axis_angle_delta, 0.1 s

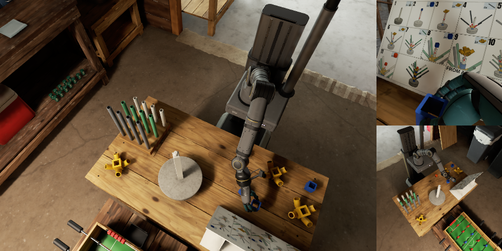R 586 239 793, -4 64 -77, 100 6 0, 34, tips 15 14 105, 18 61 106, 2 60 106. Base. Camera 918 120 1918, -42 -27 -87, -49 87 -3

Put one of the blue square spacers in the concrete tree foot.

position: 0.4 -2.9 4.2; rotation: 0.10 0.13 -0.99 3.1; gripper: 1.9; thumb: 0.0 0.9 -0.1; index: 0.0 -0.6 -0.1; middle: 0.0 -0.4 -0.1
base: 0.0 0.0 0.0
